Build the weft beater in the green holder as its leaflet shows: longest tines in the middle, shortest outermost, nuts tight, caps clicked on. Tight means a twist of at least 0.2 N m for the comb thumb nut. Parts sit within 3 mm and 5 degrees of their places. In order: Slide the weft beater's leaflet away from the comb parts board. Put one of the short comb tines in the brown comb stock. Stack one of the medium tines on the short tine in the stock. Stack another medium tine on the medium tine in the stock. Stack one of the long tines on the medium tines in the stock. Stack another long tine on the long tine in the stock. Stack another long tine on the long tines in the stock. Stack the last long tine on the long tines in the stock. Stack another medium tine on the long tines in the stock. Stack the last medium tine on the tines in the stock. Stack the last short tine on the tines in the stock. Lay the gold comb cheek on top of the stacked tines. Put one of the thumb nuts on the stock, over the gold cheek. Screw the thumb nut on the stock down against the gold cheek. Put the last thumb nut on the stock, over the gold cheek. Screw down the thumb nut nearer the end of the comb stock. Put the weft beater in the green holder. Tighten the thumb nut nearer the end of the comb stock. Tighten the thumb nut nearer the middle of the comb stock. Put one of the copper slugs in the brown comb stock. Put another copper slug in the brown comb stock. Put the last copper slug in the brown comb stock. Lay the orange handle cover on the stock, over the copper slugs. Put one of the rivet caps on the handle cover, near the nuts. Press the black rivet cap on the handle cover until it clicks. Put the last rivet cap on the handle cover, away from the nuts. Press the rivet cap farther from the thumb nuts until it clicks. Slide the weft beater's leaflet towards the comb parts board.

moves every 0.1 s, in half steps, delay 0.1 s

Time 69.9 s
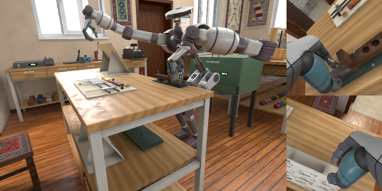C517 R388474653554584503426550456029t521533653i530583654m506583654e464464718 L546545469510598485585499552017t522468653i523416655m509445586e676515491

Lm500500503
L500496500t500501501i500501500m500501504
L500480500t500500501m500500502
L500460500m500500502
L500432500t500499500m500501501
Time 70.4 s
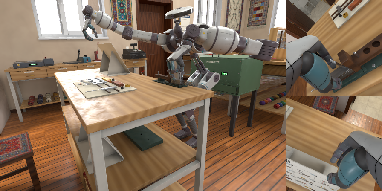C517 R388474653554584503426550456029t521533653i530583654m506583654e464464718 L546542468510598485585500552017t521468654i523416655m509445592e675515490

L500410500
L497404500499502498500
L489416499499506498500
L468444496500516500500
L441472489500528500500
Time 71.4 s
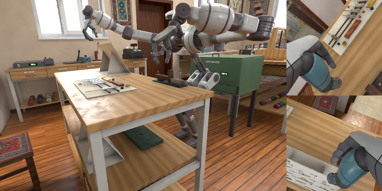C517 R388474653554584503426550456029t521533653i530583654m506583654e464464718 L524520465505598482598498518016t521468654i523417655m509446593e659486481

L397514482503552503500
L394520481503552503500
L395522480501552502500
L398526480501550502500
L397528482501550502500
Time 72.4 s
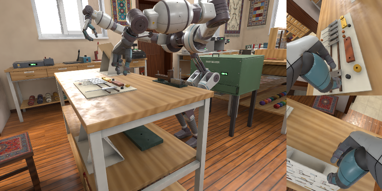C517 R388474653554584503426550456029t521533653i530583654m506583654e464464719 L468531456489599489571500429016t521468654i523417655m509446593e597465479

L422530487498538501500e361562542
L446522488498526501500
L467514491497516500500
L485504494497508500500
hold
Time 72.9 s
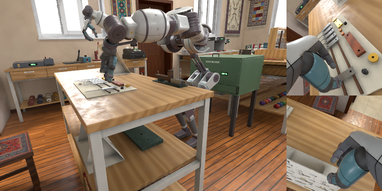C517 R388474653554584503426550456029t521533653i530583654m506583654e464464718 L453538454486599492550500413016t521468654i523417655m509446593e565477489

hold
hold
hold
hold
L502516499
L502532499500502500500
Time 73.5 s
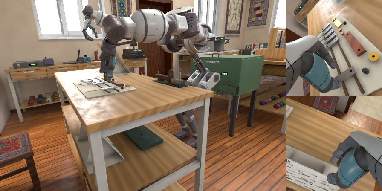C517 R388474653554584503426550456029t521533653i530583654m506583654e464464718 L452538454486599492549500413016t521468654i523417655m509446593e563478490

L502540499
L500532500500502500500
L502524499
L502520499
L500520500
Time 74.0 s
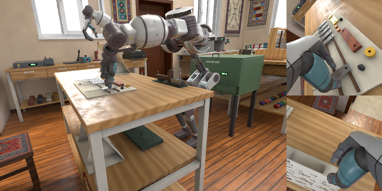C517 R388474653554584503426550456029t521533653i530583654m506583654e464464718 L453546454486599492548500412016t521468654i523417655m509446593e563482490

L500520500
L500512500
L500504500
Li500499500
hold
Lt500497500i500501500
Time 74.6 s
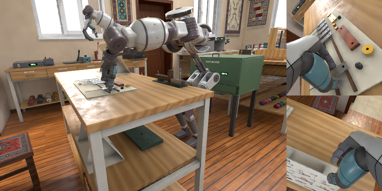C517 R388474653554584503426550456029t521533653i530583654m506583654e464464718 L453549454486599492548500412016t521468654i523417655m509446593e563483489

Lt500494499i501504500
hold
Lt500495500i501505500
Li501505500
Lt500501500i500501500
Lt500496498i500506498m500500499
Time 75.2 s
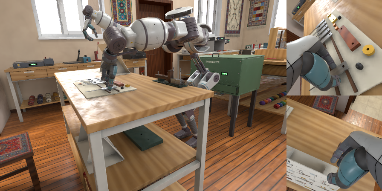C517 R388474653554584503426550456029t521533653i530583654m506583654e464464718 L452549454486599492548500412009t522462653i523419655m509446593e563483489

Lt501491497i502511497m500501496
Lt501488496i502514496
Lm500500496
Lt501488497m500500496
Lm500500496
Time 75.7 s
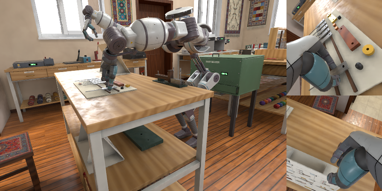C517 R388474653554584503426550456029t521533653i530583654m506583654e464464718 L453549454486599492548500412006t522460652i523421655m509447589e563483489

Lm500500496
L502500499t501489497m500500496
L502486499
L503468497t501491498i502511497m500500497
L515450503500492500500t501492498i502510497m500499497
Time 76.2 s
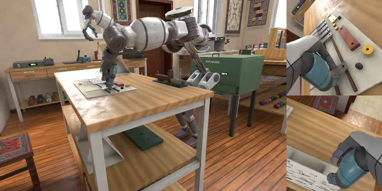C517 R388474653554584503426550456029t521533653i530583654m506583654e464464718 L453547453486599492548500412006t522460652i523421655m509447582e563483489

L532444507500484500500t500496499i500505499
L559446508500472500500t501494499i501506499m500498498
L578450513501462502500t501492498i501508498
L594454516501454502500t501490497i502510497
L598452518501452502500t501489497i501512497
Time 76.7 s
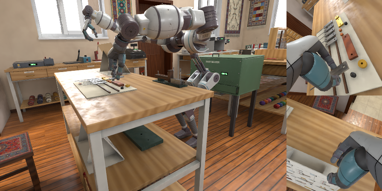C517 R388474653555584503426550456029t521533653i530583654m506583654e464464718 L466535455488599488567499425008t522461653i524421655m509444578e585472481

L599454519501450502500t501488497i501513497
L600460521501450502500
L602468520502450499500t501487496i502513496
L601474518502450499500
L599480519501448502500
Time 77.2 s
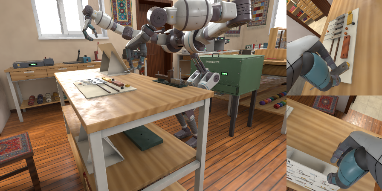C517 R388474653555584503426550456029t521533653i530583654m506583654e464464718 L492525460494599484592499462007t521461653i523422655m509444578e625467477

L599486519501448502500
L599488517502450499500
L601492515500450497500
L601494515500448497500
L601496515500448497500
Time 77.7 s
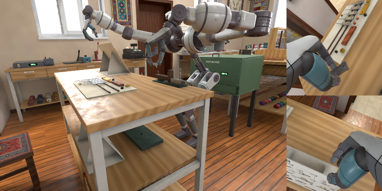C517 R388474653554584503426550456029t521533653i530583654m506583654e464464718 L518522464500599483600501507007t521461653i523422655m509444578e654481480

L598496515500448497500
L597498513500450497500e553572524
L585506512500456497500e545558523
L570514510500464497500e535546520
L544522506499478496500e521530513
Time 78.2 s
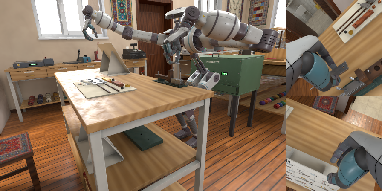C517 R388474653554584503426550456029t521533653i530583654m506583654e464464718 L542522468506599485588502547007t521461653i523422655m509444578e670502486

L520524502499490496500e511514507
L507520499e504500502
hold
hold
hold
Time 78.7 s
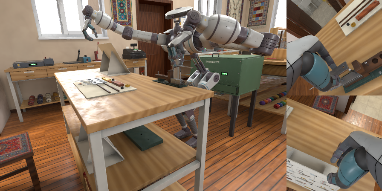C517 R388474653554584503426550456029t521533653i530583654m506583654e464464718 L546526469509598485585501553007t521461653i523422655m509444578e674507488

Lt503487497
L498502501
L498504501500498497500
L498506501500496497500
L498506501
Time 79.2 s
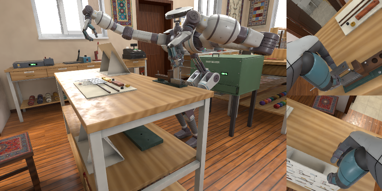C517 R388474653554584503426550456029t521533653i530583654m506583654e464464718 L546526469510598485584500554007t522461653i523422655m509444578e673506488

L500508503
L501510502
L500512500
L500512500
L500510500
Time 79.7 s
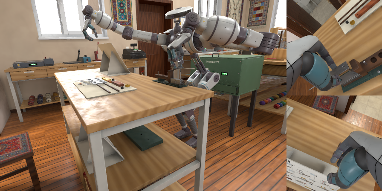C517 R388474653554584503426550456029t521533653i530583654m506583654e464464718 L546529469511598485584499555007t522461653i523422655m509444578e673506488

L500510500
L500510500
L500512500
L500512500
L500510500
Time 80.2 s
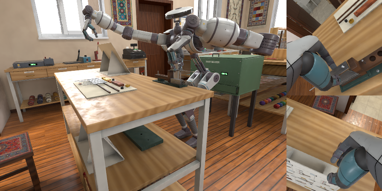C517 R388474653554584503426550456029t521533653i530583654m506583654e464464718 L546532469510598485584499555007t522461653i523422655m509444578e674507488

L500510500
L500510500
L500500500
hold
hold
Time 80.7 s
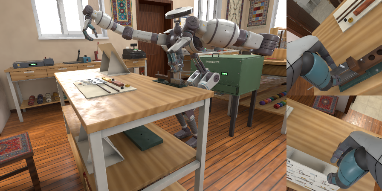C517 R388474653554584503426550456029t521533653i530583654m506583654e464464718 L546533469510598485584499555007t522461653i523422655m509444578e674508488

hold
hold
hold
hold
L500498500497500500500
hold
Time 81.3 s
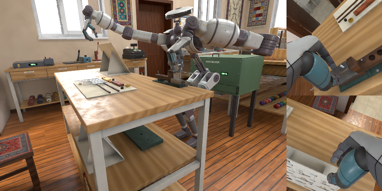C517 R388474653554584503426550456029t521533653i530583654m506583654e464464718 L546533469510598485584499555007t522461653i523422655m509444578e674508488

L500498500497502500500t501486496
hold
L500500500499502498500
L500504500
L500508500
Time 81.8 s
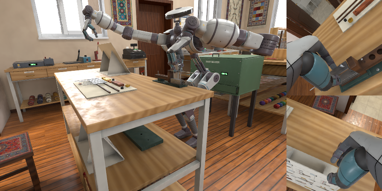C517 R388474653554584503426550456029t521533653i530583654m506583654e464464718 L546533469511598483584500554007t522461653i523422655m509444578e674507488

L500510500
hold
L501502502
hold
hold
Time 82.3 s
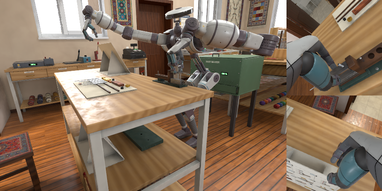C517 R388474653554584503426550456029t521533653i530583654m506583654e464464718 L546535469511598483584500554007t522461653i523422655m509444578e674508489

L500514500
L500526500
L500536500
L500536500
L498530501
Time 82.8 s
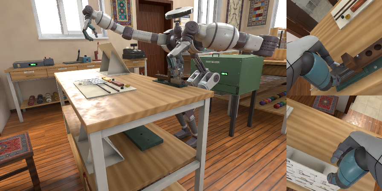C517 R388474653554584503426550456029t521533653i530583654m506583654e464464718 L546540469511598483584500554007t522461653i523422655m509444578e675509489

L500520500
hold
L500502500
hold
hold
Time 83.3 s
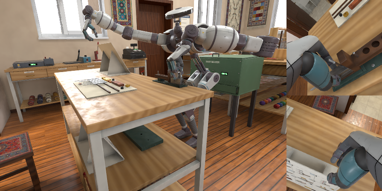C517 R388474653554584503426550456029t521533653i530583654m506583654e464464718 L546544469511598483584500554007t522461653i523422655m509444578e676510490

L500502500t501490497i502509497
Lt500497499i500503499
Lt500501500i499500500
Li500499500
Lt500501500
Li500499500
Lt500503500i499498500
Lt500505500i499496500
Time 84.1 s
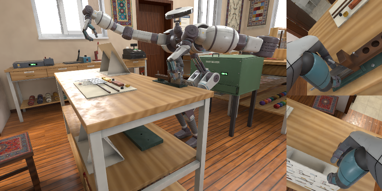C517 R388474653554584503426550456029t521533653i530583654m506583654e464464718 L546544469511598483584500554011t521463653i523419655m509444578e676510490

Lm500500502
Lm500501507
Lm500502509
Lm499501509
Lm499500503
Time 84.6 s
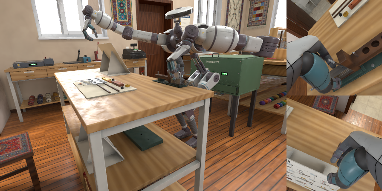C517 R388474653554584503426550456029t521533653i530583654m506583654e464464718 L546544469511598483584500554016t521468653i523416655m509446586e676510490

Lm500500503
Lm500500503
L500496500i500501500m500500504
L500480500t500497500i500503500
L500460500t500499500i500501500
L500434500t500496499i500503499
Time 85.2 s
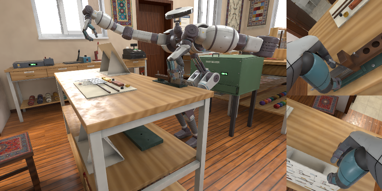C517 R388474653554584503426550456029t521533653i530583654m506583654e464464718 L546543469511598483584500554016t521468653i523416655m509446592e676510490

L498414501t500501500i500499500
L496408501500502500500i500499500
L488418502500504500500
L465448508500514500500
L439474517500524500500
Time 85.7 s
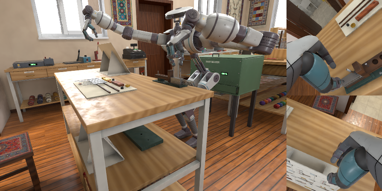C517 R388474653554584503426550456029t521533653i530583654m506583654e464464718 L545523469510598483585500552015t521467653i523417654m509446593e671504487

L411496524502534499500
L391502528502542499500
L381504531501546502500
L376506532501548502500e418410479
L376508532501550502500e409416484
